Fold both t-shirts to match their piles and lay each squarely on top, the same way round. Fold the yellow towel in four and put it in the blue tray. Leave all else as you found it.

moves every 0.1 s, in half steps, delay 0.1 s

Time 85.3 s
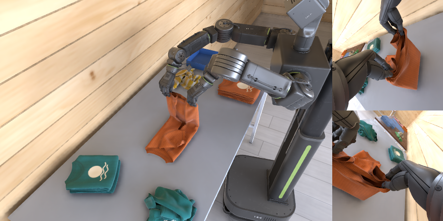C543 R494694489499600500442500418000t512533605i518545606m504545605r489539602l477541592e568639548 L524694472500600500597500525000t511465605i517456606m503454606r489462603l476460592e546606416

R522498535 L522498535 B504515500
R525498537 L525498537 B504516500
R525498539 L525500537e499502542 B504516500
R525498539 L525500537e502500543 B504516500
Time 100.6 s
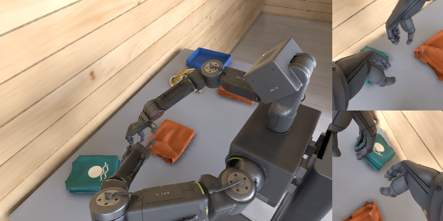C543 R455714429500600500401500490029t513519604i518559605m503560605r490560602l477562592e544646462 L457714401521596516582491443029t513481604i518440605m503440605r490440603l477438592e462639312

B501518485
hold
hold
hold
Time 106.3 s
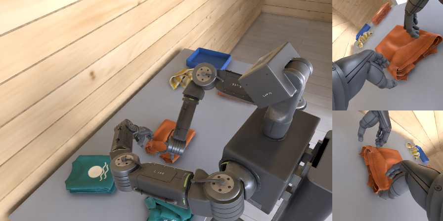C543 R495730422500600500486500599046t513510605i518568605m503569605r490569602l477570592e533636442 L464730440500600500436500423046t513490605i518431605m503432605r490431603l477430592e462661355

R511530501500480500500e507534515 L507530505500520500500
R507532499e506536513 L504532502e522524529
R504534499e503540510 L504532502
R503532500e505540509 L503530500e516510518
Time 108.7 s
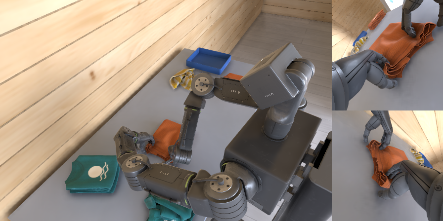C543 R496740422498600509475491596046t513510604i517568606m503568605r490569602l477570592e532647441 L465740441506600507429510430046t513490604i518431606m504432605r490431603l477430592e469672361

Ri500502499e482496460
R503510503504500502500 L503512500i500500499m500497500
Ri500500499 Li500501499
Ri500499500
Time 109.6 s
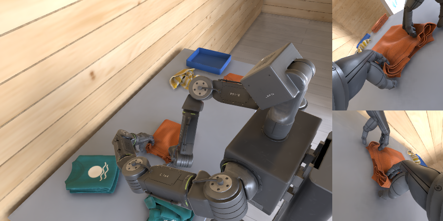C543 R496740422496599514475485596044t512510604i517567605m503567606r490566602l477568592e528643434 L464740441510599511430515431046t512490604i518433605m503431605r490434603l477432592e469673360

R499510514i500495500m500495500r500495500l500496500 L511512507i500505500m500505500r500506500l500503500
R499510514t500506500m500495500r500495500l500496500 L511512507m500505500r500506500l500503500
R499512514t500502500i500495500m500494500r500495500l500496500e502514506 L511512507t501498500i500505500m500505500r500506500l500503500
R499512514i500496500m500495500r500495500l500495500 L511512507i500505500m500505500r500506500l500503500
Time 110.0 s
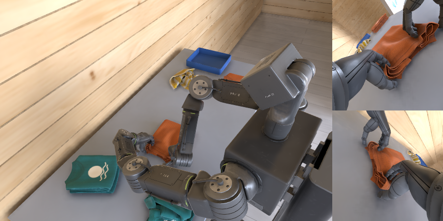C543 R496740423496599514475485596041t512508604i517562605m503562605r490560602l477563592e528643435 L465740441510599511430515431043t512492604i518437605m503436605r490441603l477435592e469673360

R499512514t501502500i500496500m500495500r500495500l500495500 L509512508t501498500i500505500m500505500r500506500l500504500
R500512513t501503500i500496500m500495500r500495500l500495500 L509512508i500505500m500505500r500506499
R500510513t501503500i500496500m500495500r500495500l500495500 L509512508t501496501i500505500m500505500r500506499l500504500
R499512514i500496500m500495500r500495500l500494500 L511512507t500496500i500505500m500505500r500506500l500505500
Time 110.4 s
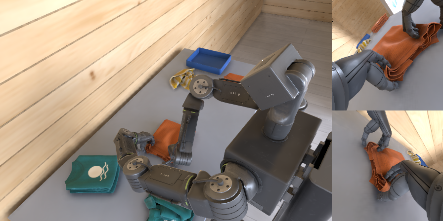C543 R496740424496599514475485596041t512503604i517556605m503557605r490554602l477557592e529644437 L466740443510599511429515431042t512496604i518443605m503441605r490448602l477440592e470674361

R499512514i500496500m500495500r500495500l500494500 L511512507t500496500i500505500m500505500l500506500
R499512514i500496500m500495500r500494500l500494500e502514506 L510512505t500496500i500505500m500505500r500505500l500506500e507508505
R500512513i500496500m500495500r500494500l500494500e502514506 L508512506i500505500m500504500r500505500l500506499e511506509
R500512513i500497500m500496500r500494500l500494500e504516507 L508512506i500505500m500504500r500505500l500507500
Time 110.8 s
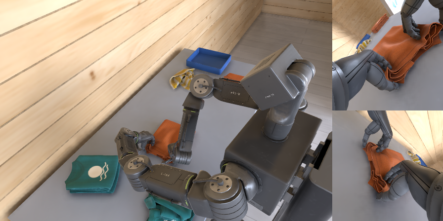C543 R495740426496599514475485596035t513503604i517551605m503551605r490548602l476550592e530644438 L467740444510599511429515431036t512496604i518449605m503447605r490455602l476446592e470674362

R499512511i500497500m500496500r500494500l501494500 L508512506i500506500m500504501r500505500l501506500
Ri500497501m500496501r500494499l501494500 L510512505i500506500m500504501l501505500
R501512507m500497501r500495499 L507512505i500506499m500504500l501506500
Ri500497501m500496501 Li500506498m500504500r500501500l500506500
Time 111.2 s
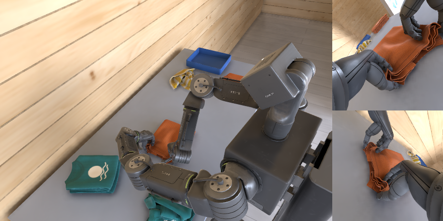C543 R495740427496599514475485596029t513504604i517545605m503546604r489542603l477542592e530645439 L468740445511599511429516431029t512495604i518455606m503452605r490461602l477454592e471674363

Ri500496500m500496501 L503514500m500504501l500505500
Ri500496499m500501500 Li500499500
Rt500516499m500499499
Rt501529495i499491496m500496498 Lt501481499i499503499m500501499
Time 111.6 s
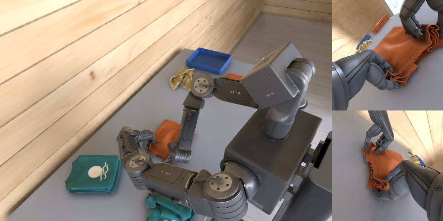C543 R495740428495599515475484596022t513506604i517540605m503542605r489539602l477540592e530645439 L469740445511599512429516431025t513495604i518459604m504457605r490461602l477460592e471674363

Rt503539490i498485493m501492497 Lt502469495i499510496m500504498
Rt503532489i498483491m501490497 Lt503459488i498516492m500508496
Rt503529489i498483491m501489497 Lt503467488i497517492m501510497
Rt503530488m500489497 Lt502472489
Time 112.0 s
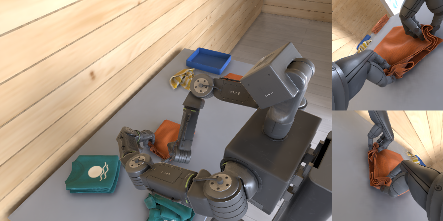C543 R495740428495599516475484596004t513523603i517538604m504540604r489539602l477540592e530645439 L469740445511599512429516431004t514477603i519462604m503460603r490462602l477460592e471674363

Lt502472489i497517491m501508498
Rt503531487m501490495 Lt502470487m500509497
L500512497t502469487
Rt503532486
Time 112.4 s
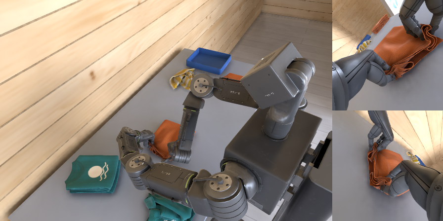C543 R495740428496599516475484595003t513523604i518538604m504539605r489539602l477540592e530645439 L469740445511599512429516431002t514477604i518463604m504463604r490462602l477460592e471674363

Lt502468486
L500512497
R503506497 L500506497
R504498499 L500498497
R504488499e500484497 L502490499
R504480499 L503482500
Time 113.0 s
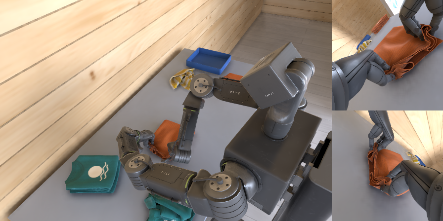C543 R495740428496599516475484596002t513524604i518538604m503539605r489539602l477540592e530644439 L469740445511599511429516431001t514476604i518462604m504463604r490462602l477460592e471674362

R504472499499500498500 L503472500
R506468500497500500500 L506466500498500501500m501508495
R507466502496500498500 L506464500497500503500
R507464502494500500500 L506464500495500504500
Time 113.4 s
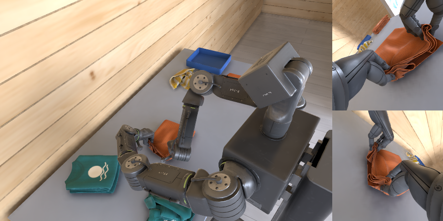C543 R495736428496599515475485596002t513524604i518539604m503539605r489539602l477540592e531640439 L469736445511599511430515431001t514476604i518462604m504463605r490462602l477460592e469672361

R507466502 L504464502495500504500
R507466502496500498500 L503464503495500504500
R507468502496500498500 L503466503495500504500
R507468502496500498500 L501468504
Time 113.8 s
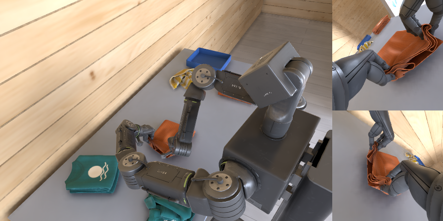C543 R496731428497599512475487596002t513524604i518539604m503539605r489539602l477540592e532636442 L469731446509599509429512430001t514476604i518462604m503463605r490462602l477460592e467668360

R505470503496500498500 L503470503497500503500
R505474503496500498500 L503474503497500503500e498480507
R504482502 L501480502e498480510
R506490500 Le501488507
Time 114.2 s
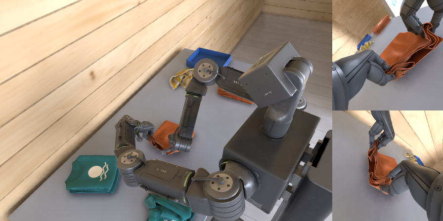C543 R496726429498599510475490596002t513524604i518539604m503539605r489539602l477540592e534632444 L469726447507600507429510430001t514476604i518462604m503463605r490462602l477460592e466665360

hold
hold
hold
hold
hold
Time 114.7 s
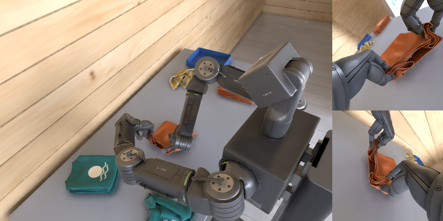C543 R497725429498600509475491596002t513524604i518539604m503539605r489539602l477540592e535631445 L469725447507600506429509430001t514476604i518462604m503463605r490462602l477460592e466663361

R502500499
R500502500
hold
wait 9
R507482505 L507484505
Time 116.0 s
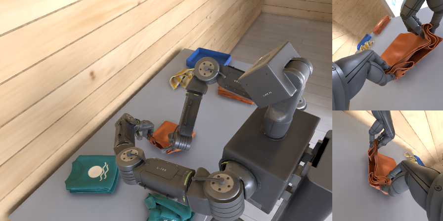C543 R497725429498600509475491596002t513524604i518539604m503539605r489539602l477540592e535631445 L469725447507600506429509430001t514476604i518462604m503463605r490462602l477460592e466663361

R509468511 L509468511
R511452517498500501500e519454510 L511452517
R513448518e520440502 L514444520
R513442518e523436502 L514440520
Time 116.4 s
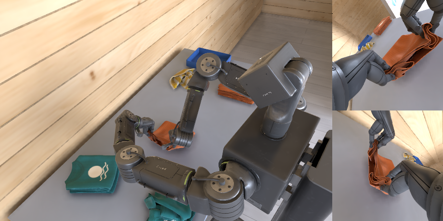C543 R498720431498600509475491596002t513524604i518539604m503539605r489539602l477540592e537628446 L470720449507600506429509430001t514476604i518461604m503463605r490462602l477460592e466661362

R513440518e528444508 L514438517
R511436517e530448511 L512436514
R512434514e533450511 L512434514
R511430509e533438498 L511430509
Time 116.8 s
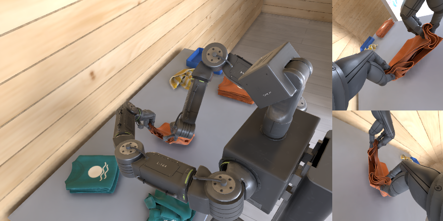C543 R499711434497600509475491596002t513524604i518539604m503539605r489539602l477540592e541618447 L471710452507600506429509430001t514476604i518461604m503463605r490462602l477460592e465656363

R511424509502498499500e535428489 L508424506501498502500
R511418507502494499500e541426489 L506418500500494500500
R511412507502492499500e550432497 L506412498500492500500
R510410505499492498500e556440504 L505410496500492500500
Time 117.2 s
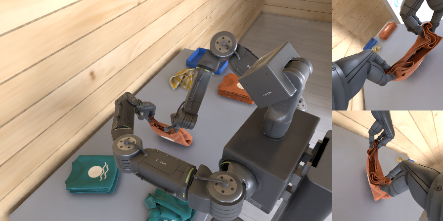C543 R501698435497600509473491596002t513524604i518539604m503539605r489539602l477540592e547607446 L472698453506600506430509429001t514476604i518461604m503463605r490462602l477460592e464649363

R508412506499492498500e557448509 L505410496500492500500
R508422506500490500500e553456510 L503420497500490500500
R506432508500488500500e549464511 L500432494500488500500
R508448509500482500500e548476517 L498448488500480500500
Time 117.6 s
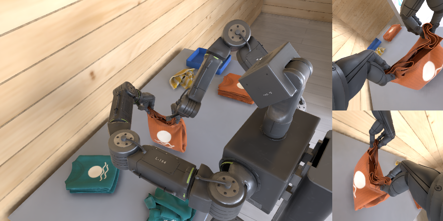C543 R502685436497600508468491594002t514524604i518539604m503539605r489539602l477540592e556597447 L473685452506600507434509425001t514476604i518461604m503463605r490462602l477460592e463641361

R508458509500474500500e550490531 L497458481500474500500
R508466509500468500500e551498535 L495466475500468500500
R508470509500466500500 L494470471500466500500t503469486
R506472508500466500500 L493472467500466500500
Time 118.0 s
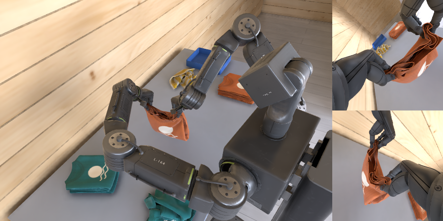C543 R503678438496600508455491589002t514524604i518539604m503539605r489539602l477540592e564594451 L472678450504600507445509417001t514476604i518461604m503463605r490462602l477460592e461635356

R505476506500464500500 L493474464500466500500
R503476503500464500500 L494476463502466499500
R503480503500464500500 L496478461502464499500
R500482503500464500500 L497482460500464500500e498452452
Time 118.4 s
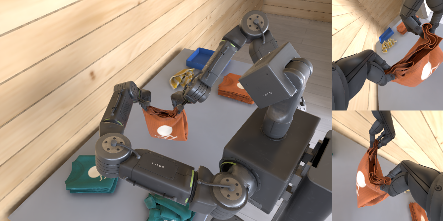C543 R503674439495600507439491578002t514524604i518539604m503539605r489539602l477540592e572594456 L470674445503600509463509408001t514475604i518461604m503463605r490462602l477460592e458629347

R500484503501464502500 L499484462500464500500e503448458
R500486503500464500500 L499486462500464500500
R500488506500464500500t502531486 L500488463499466498500
R498490507500466500500e535510520 L501488465499466498500
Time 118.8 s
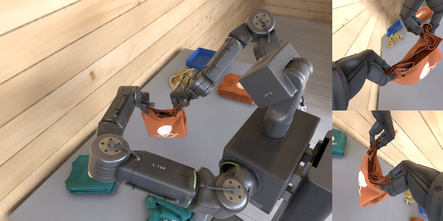C543 R503672440494600506424491565002t515524604i518539605m503538605r489539602l477540592e579595459 L470672439501600509482509402001t513475604i518461604m503463605r490462602l477460592e458621339

R498492507500466500500 L503490466500466500500
R497492505500466503500e532522528 L504490468500466500500
R495492507500466503500e530536535 L507492468500466500500
R495492507498466501500e529536533 L507492468500466500500
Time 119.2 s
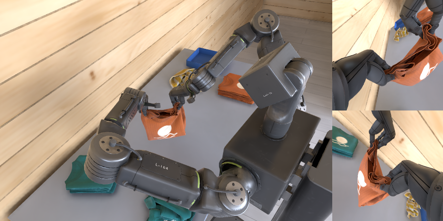C543 R502671441492600505413491549002t515525604i518539605m503538605r489539602l477540592e584597463 L470670433500600509501509400001t513475604i518461604m503462605r490462602l477460592e460614334

R494494508500466500500 L508494469498466501500
R492492506500468500500 L507494471498466501500t504469486
R491494505500468500500 L508494472500468500500
R493494504500468500500 L509494474500468500500e515474493
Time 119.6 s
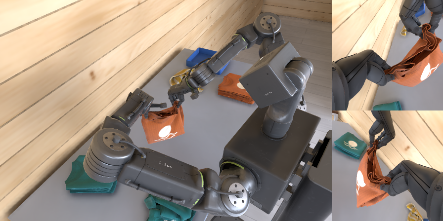C543 R500670442492600503406491532001t515525604i518539605m503538605r489539602l477540592e589601467 L470670429498600509520509402001t512475604i518461604m503462605r490462602l477460592e463607331

R493494504500470500500 L509494474500470500500e515476495
R491494505501470502500 L510496475499470498500
R491496505500472503500e507522515 L510496475499472498500
R491496505498472501500 L510496478500472500500
